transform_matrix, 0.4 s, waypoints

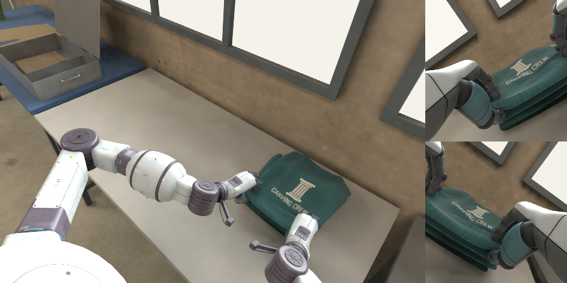R 785 -76 887, 48 5 -88, 87 10 48, 23, tips 21 36 153, 29 80 154, 6 80 154. L 784 138 889, 48 -3 -88, -88 5 -48, 29, tips 22 -33 153, 30 -82 154, 6 -82 154. Base. Camera 239 -185 1709, 53 51 -68, 71 -70 3
right matrix: -0.115 0.870 0.480 0.785 0.993 0.102 0.053 -0.076 -0.003 0.483 -0.876 0.887; gripper: 0.023; thumb: 0.021 0.036 0.153; index: 0.029 0.080 0.154; middle: 0.006 0.080 0.154
left matrix: -0.057 -0.877 0.478 0.784 -0.998 0.049 -0.029 0.138 0.002 -0.479 -0.878 0.889; gripper: 0.029; thumb: 0.022 -0.033 0.153; index: 0.030 -0.082 0.154; middle: 0.006 -0.082 0.154
base: 0.000 0.000 0.000

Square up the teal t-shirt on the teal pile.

right matrix: -0.115 0.870 0.480 0.784 0.993 0.102 0.053 -0.076 -0.003 0.483 -0.876 0.890; gripper: 0.030; thumb: 0.021 0.032 0.153; index: 0.029 0.084 0.154; middle: 0.006 0.084 0.154
left matrix: -0.057 -0.877 0.478 0.782 -0.998 0.049 -0.029 0.138 0.002 -0.479 -0.878 0.891; gripper: 0.036; thumb: 0.021 -0.029 0.153; index: 0.030 -0.087 0.154; middle: 0.006 -0.087 0.154
